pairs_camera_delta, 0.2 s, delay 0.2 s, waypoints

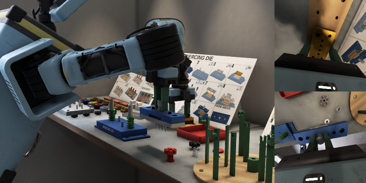R 74 45 1290, 1 99 15, 51 13 -85, 24. L 163 104 1612, 0 99 15, 87 -8 49, 56. Base. Camera 384, 0 -99 -15

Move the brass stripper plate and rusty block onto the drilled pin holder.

R: position x=-1 y=-7 z=-1 rotation rx=+0.0 ry=+0.0 rz=-0.1 grip=-24 | L: position x=-1 y=-1 z=+0 rotation rx=-0.3 ry=+0.0 rz=-0.1 grip=+17 | base forward=+0 left=+0 turn_left=+0.0
